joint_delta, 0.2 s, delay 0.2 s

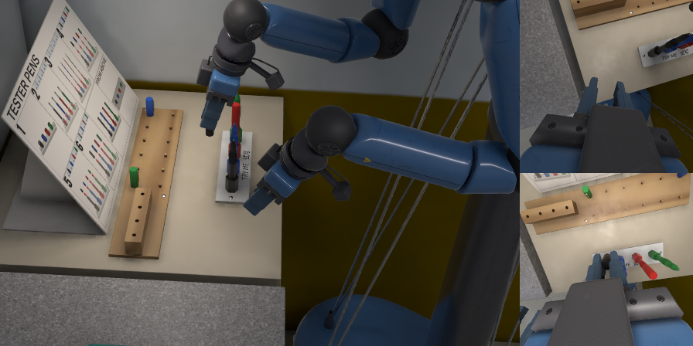R joints -31 4 112 -8 -102 28, 453 -29 1022, 27 0 -96, 0 -100 0, 15. L joints -1 -29 133 12 -76 -24, 354 164 1004, 45 -22 -87, -43 -90 0, 30. Torso joints 828. Base. Camera 358 1171 1943, 0 -75 -66, -100 -4 5

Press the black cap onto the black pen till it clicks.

R436472562486454553485 L499501500499500501500 B500500500
